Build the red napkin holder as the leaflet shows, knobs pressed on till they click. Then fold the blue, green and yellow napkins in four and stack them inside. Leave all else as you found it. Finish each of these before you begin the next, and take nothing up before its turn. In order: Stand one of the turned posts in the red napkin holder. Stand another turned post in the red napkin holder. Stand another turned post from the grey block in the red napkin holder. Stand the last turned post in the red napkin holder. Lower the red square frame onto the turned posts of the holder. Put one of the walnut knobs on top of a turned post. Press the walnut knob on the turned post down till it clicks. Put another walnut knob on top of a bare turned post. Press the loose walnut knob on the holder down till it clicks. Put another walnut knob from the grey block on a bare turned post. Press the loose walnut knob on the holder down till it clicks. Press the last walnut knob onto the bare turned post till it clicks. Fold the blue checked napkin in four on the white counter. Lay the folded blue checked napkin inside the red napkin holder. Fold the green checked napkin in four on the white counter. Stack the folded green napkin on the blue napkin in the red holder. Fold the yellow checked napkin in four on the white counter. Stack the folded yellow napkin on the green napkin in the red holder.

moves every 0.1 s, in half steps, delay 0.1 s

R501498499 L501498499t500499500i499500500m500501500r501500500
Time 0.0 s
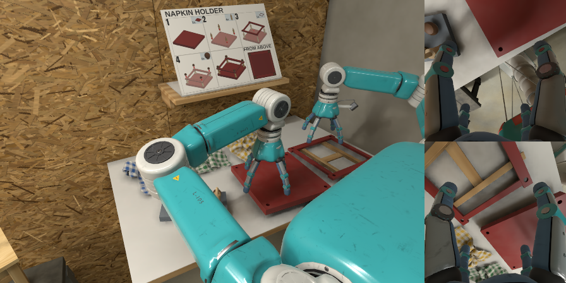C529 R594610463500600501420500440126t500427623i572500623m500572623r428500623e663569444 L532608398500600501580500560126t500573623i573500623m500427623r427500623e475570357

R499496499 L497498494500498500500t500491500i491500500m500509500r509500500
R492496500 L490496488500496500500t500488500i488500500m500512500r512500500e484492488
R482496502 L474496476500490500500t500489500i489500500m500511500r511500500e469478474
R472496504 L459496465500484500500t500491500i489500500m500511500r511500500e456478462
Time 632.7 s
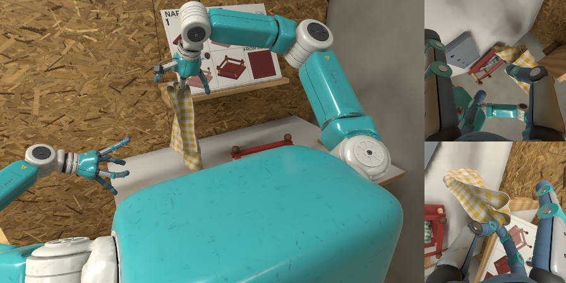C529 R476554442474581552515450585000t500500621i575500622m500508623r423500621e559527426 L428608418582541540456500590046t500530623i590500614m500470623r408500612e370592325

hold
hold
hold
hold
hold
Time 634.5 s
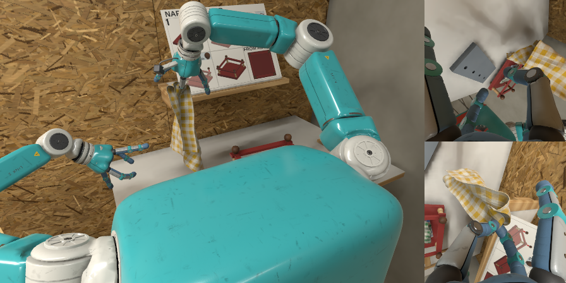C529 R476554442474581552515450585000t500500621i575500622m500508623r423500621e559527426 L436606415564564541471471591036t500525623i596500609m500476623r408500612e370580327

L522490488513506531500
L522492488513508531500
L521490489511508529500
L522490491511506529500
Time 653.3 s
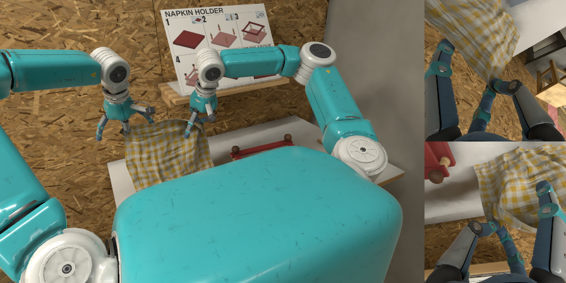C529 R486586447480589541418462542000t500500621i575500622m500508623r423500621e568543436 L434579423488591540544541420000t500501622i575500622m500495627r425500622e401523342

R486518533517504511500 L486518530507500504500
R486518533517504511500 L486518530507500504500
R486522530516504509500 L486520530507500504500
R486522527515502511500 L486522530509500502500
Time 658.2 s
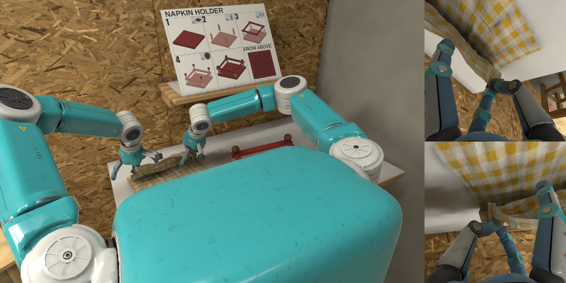C529 R475630472478587545415461535000t500500621i575500622m500508623r423500621e557566443 L431625436485592536550538422000t500500622i575500622m500495627r425500622e403543364

R512518481484494488500 L515524475491498498500
R511518483483494489500 L513526477491500498500
R509520484483494489500 L515528478491500498500
R509520487484492488500 L513528482491500498500
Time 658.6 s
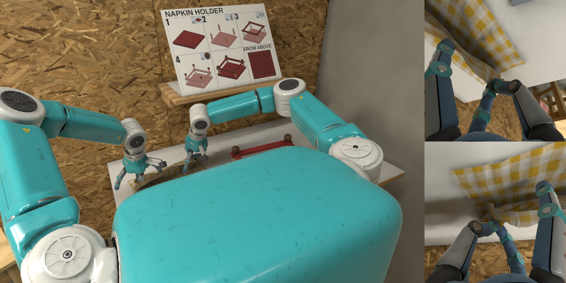C529 R478635468484593532410473535000t500501620i575500622m500508623r423500621e557568443 L434631432486595529551532420000t500500622i575500622m500495627r425500622e403545366

R508520488484492488500t500531467 L512528484494500497500
R507514490487494491500 L507520487497500497500
R504508493491496495500 L505512491497500497500
Lt500467464e504500504
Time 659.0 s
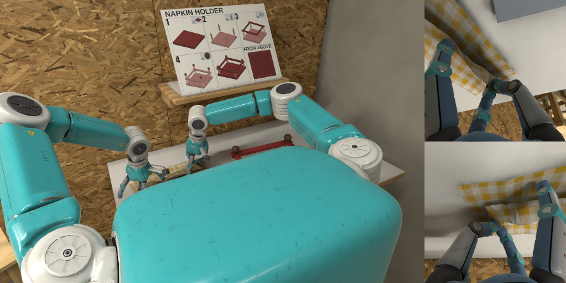C529 R479639466489597522407482533000t500501620i575500622m500508623r423500621e555571443 L435637429488596526552528419000t500500622i575500622m500495627r425500622e403548367

hold
L501496499
hold
hold
hold
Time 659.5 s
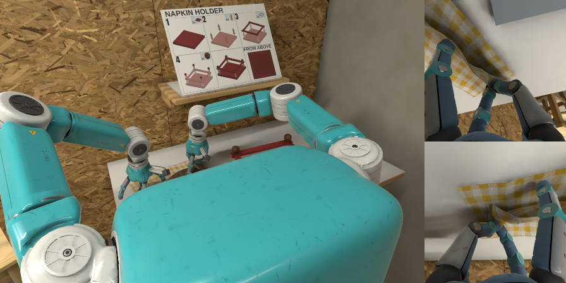C529 R479639466489597522407483533000t500501620i575500622m500508623r423500621e555571443 L435637429488596526552528419000t500500622i575500622m500495627r425500622e404547367

R501498499499500499500 L500500497
R503502497497498497500 L499502499497500500500
R503506497494496497500 L500508500
R504508498493496496500 L500510500497498500500
R506508497493498496500 L497512500496498499500
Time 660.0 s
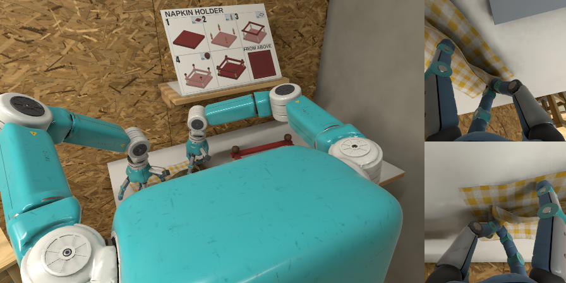C529 R480640466491598518406485532000t500501620i575500622m500508623r423500621e554573443 L435639429488596524552526419000t500500622i575500622m500495627r425500622e404549368

R504508496493498496500 L497512500
R504506498493498496500 L500508500499500499500
R504502498496498496500 L500504500499500499500
R501500499499498499500
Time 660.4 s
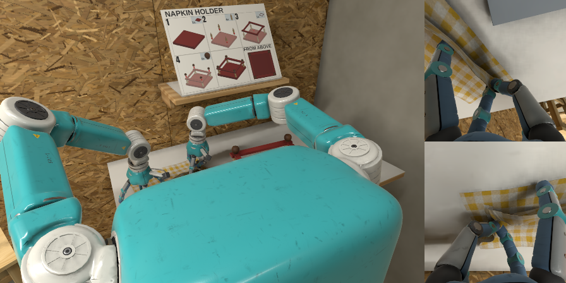C529 R480642466493599513406489532000t500501620i575500622m500508623r423500621e553574443 L435641429489597522553524419000t500500622i575500622m500495627r425500622e404551369

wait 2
R501496499
Rt500530468m500456443 Lt500467465m500554431
Rt500520480i506500497m500463462r495500497 Lt500476477i506500497m500547450r495500498
Rt500497496i512500494m500488488r487500492 Lt500498494i514500492m500528476r488500494
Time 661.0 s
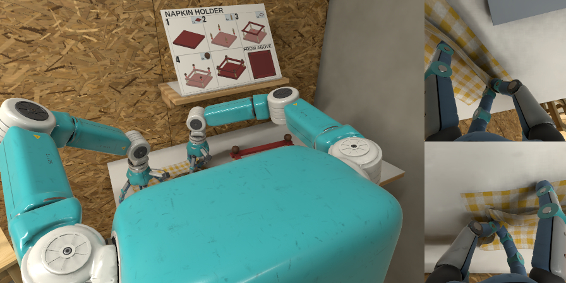C529 R480643466494599513405490531000t500501620i575500622m500508623r423500621e553574443 L435642429489597522553524419000t500500622i575500622m500495627r424500622e404551369

Rt500478502i519500488m500513499r486500491 Lt500515501i514500492m500501492r483500489
Rt500475503m500518500 Lt500518502i515500490m500485496r486500490
Rt500474505i510500492m500520502r490500492 Lt500519504i511500492m500482495r489500491
Rt500489502i504500496m500512502 Lt500512502
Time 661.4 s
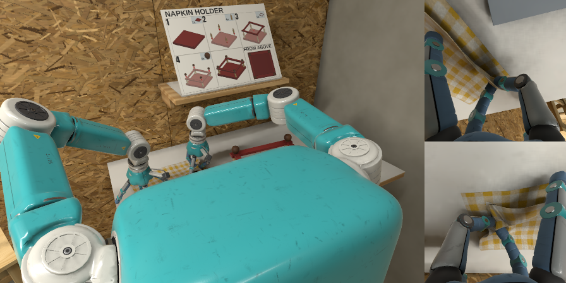C529 R481643466494599513405490531015t500485621i591500613m500514621r410500614e553574443 L435641429489597522553524419002t500511621i589500614m500496622r411500614e404551369

Rt500498501i503500497m500503501r495500496 Lt500502501m500492501r497500498
Rt500503500i503500497 Lt500498500m500499502
Ri502500498 Li501500499r499500500
Lt500498500
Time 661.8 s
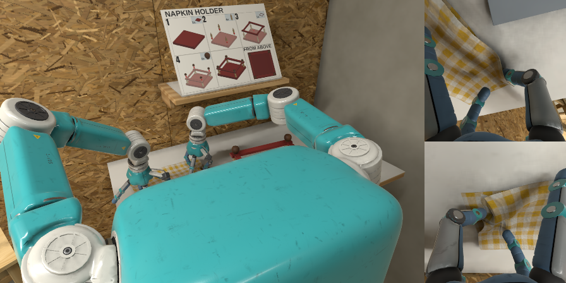C529 R481643466494599513405490531036t500475623i593500611m500524623r403500608e553574443 L435641429489597522553524419025t500519623i596500609m500480623r404500609e404551369

Ri502500498
Ri502500498 Lt500499500m500501500
Ri502500498
hold
Ri502500498 Lr499500499
Ri502500498
hold
Ri503500497
hold
R503494497501500501500 L500494497
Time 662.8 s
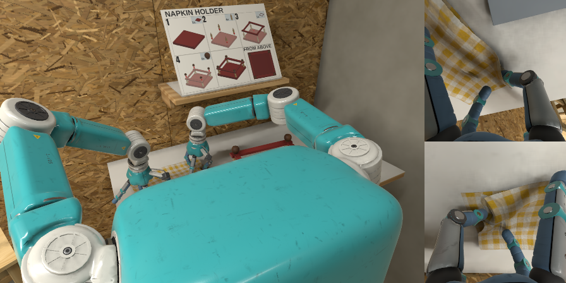C529 R481643466494599513405490531035t500476623i590500614m500524623r404500608e553574443 L435641429489597521553524419022t500518623i596500608m500482623r405500610e404551369

R505488494504500501500 L501490496
R507480493506500503500 L502484491501500501500
R509474490507500504500 L504476487503500503500
R509468484507500504500 L498468482504500501500
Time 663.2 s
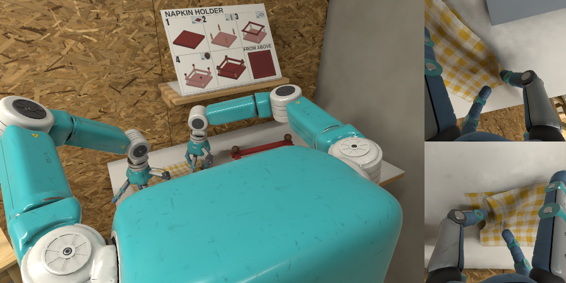C529 R482639464492598516406487530035t500476623i590500614m500524623r404500608e556572443 L435639428489597523553525419022t500518623i596500608m500482623r405500610e403549368

R508464483509498502500 L492462476504500501500
R506460481507496501500e515468498 L483456468506500503500
R505456480504494501500 L474450463507500504500
R505456480504492501500 L471446460507500504500
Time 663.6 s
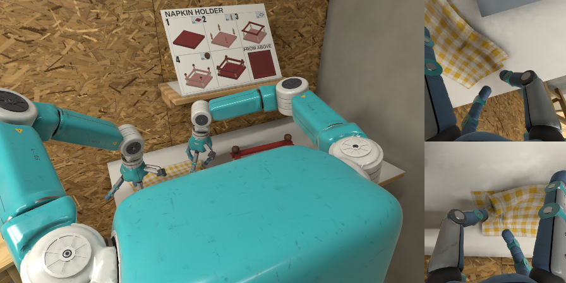C529 R483632461490597521405484528035t500476623i590500614m500524623r404500608e559567443 L432631423487596526552529420022t500518623i596500608m500482623r405500610e401544363

R503458481506492500500 L469450457507500504500
R499466483504492498500 L467454456507498504500e475466439
R498476485503492500500 L464458453506498503500e475470436
R495484487501492499500 L463462452506498503500
